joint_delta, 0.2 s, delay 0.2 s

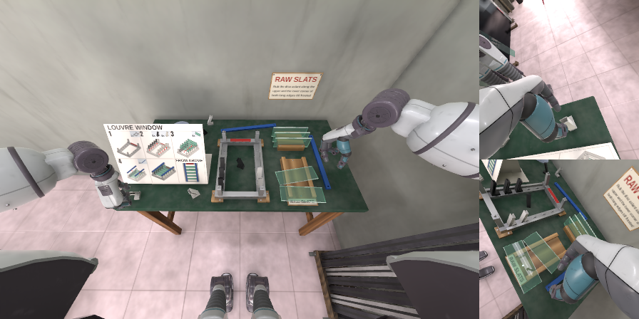R joints 54 75 -54 121 73 -77 15, 482 -373 205, -37 -20 -91, 80 42 -42, 24, tips 21 27 153, 23 88 155, 8 54 93. L joints 50 85 -71 120 81 -74 -131, 389 482 86, 41 10 -91, 88 22 42, 18, tips 22 -31 153, 23 -85 155, 9 -54 93. Torso joints 558. Base. Head 0 54. Camera 114 0 729, 58 0 -81, 0 -100 0

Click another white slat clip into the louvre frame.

R499502500502500501500501t500500500i500501500m500500500 L487466494454477510468499t500499500i500500500m500500500 B500500500
